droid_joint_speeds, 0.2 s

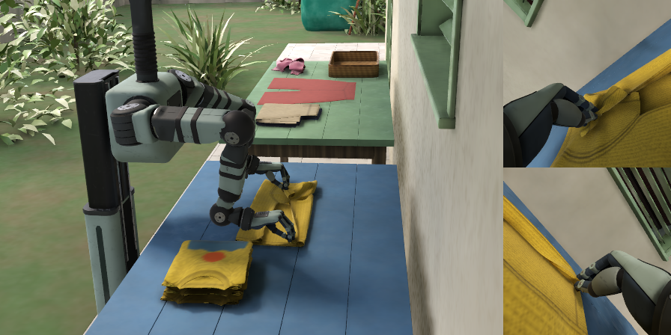R joints 97 10 19 118 27 99 6, 488 -169 825, 67 1 -75, 75 1 67, 0, tips 13 31 105, 19 43 106, 4 43 107, -11 38 102. L joints 55 46 89 131 56 102 -16, 432 165 837, 49 0 -87, -83 -32 -46, 0, tips 11 -36 104, 19 -41 105, 4 -41 106, -11 -38 102. Torso joints 725. Base. Camera 690 -1842 1640, -17 93 -34, 99 17 -4

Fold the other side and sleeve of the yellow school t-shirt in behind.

[-0.02, 0.00, 0.01, 0.00, 0.00, 0.02, -0.01, 1.00, 0.000, 0.000, 0.000, 0.000, 0.000, 0.000, 0.000, 0.000, 0.000, 0.000, 0.000, 0.000, -0.07, 0.07, 0.09, 0.12, -0.09, -0.09, -0.28, 1.00, 0.000, 0.000, 0.000, 0.000, 0.000, 0.000, 0.000, 0.000, 0.000, 0.000, 0.000, 0.000, 0.000, 0.000, 0.000, 0.00]
